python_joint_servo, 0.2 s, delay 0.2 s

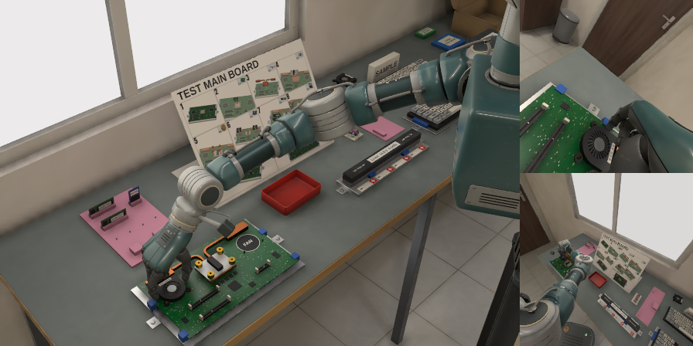R joints 65 -2 -82 52 69 -43 -8, 613 206 835, 2 0 -100, 50 86 1, 41, tips 16 8 124, 15 83 125, 6 44 73, -10 40 63, -21 39 57. Torso joints 732. Base. Camera 189 949 1802, 23 -75 -63, -96 -29 0
arm.servo_j([1.129, -0.029, -1.440, 0.905, 1.212, -0.754, -0.147])
arm.gripper.move(0.041)
arm.move_thumb(0.016, 0.008, 0.124)
arm.move_index(0.015, 0.083, 0.125)
arm.move_middle(0.006, 0.044, 0.073)
arm.move_ring(-0.010, 0.040, 0.063)
arm.move_little(-0.021, 0.039, 0.057)
torso.move(0.732)
base.move(0.000, 0.000, 0.000)

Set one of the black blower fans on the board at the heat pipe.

arm.servo_j([1.142, -0.021, -1.435, 0.927, 1.209, -0.769, -0.132])
arm.gripper.move(0.044)
arm.move_thumb(0.016, 0.007, 0.124)
arm.move_index(0.014, 0.090, 0.125)
arm.move_ring(-0.010, 0.040, 0.065)
arm.move_little(-0.021, 0.039, 0.059)
